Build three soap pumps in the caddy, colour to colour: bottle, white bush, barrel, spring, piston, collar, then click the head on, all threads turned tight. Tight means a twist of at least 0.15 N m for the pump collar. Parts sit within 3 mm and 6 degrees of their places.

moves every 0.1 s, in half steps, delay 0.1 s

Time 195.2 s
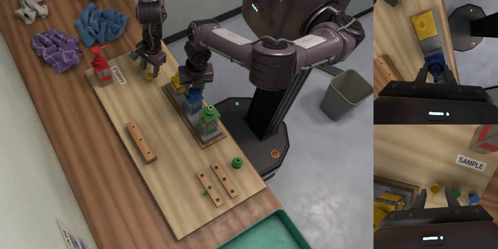C562 R471772454490599494422496562047e478664522 L513753419500600500600500504037e551646366

L502500499498602501500
L502500499499602503500
L501500497501602502500e500474521
L502500499500602500500
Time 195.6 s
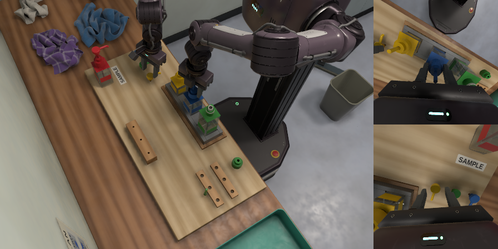C562 R471772454490599494422496562047e478664522 L513753419500600500568500427037e551638372

L502500499498602501500
L502500499498602501500
L502500499498602501500e501474529
R504504499500504500500 L502500499498602501500
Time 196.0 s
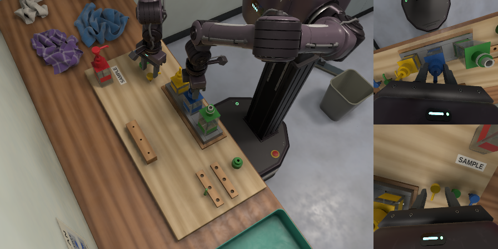C562 R471772454490599494422496562047e478664522 L513753419500600500497500400037e551632377

R503510501500508500500 L502500499498602501500
R502516499500508500500 L501500497498604501500
R502520499 L501500497498602501500e498492513
R504520499 L501500497498602501500e497506497
